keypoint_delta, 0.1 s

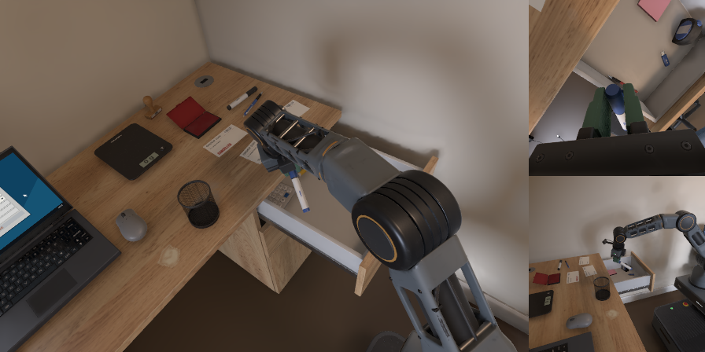R -20 625 558, 18 95 24, 96 -22 17, 19. Camera 887, -10 76 64, 99 13 0

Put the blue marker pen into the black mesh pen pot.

R467466475514485536478493529
